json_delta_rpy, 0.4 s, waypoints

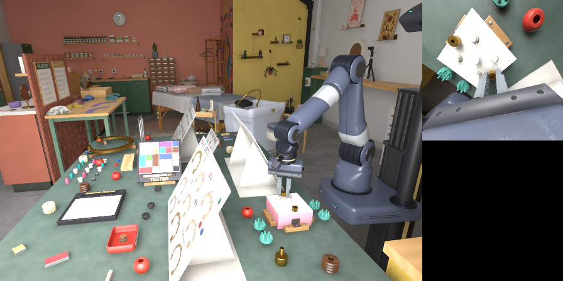R 434 188 74, 0 -1 -100, 92 -40 0, 16. Base. Camera 736 997 547, -6 -95 -31, -100 7 -3

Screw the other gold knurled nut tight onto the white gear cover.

{"arm": {"position": {"x": 1.7, "y": 0.9, "z": 0.2}, "rotation": {"roll": 0.4, "pitch": -0.4, "yaw": -51.2}, "grip": 0.00}, "base": {"forward": 0.1, "left": 0.4, "turn_left": 0.0}}
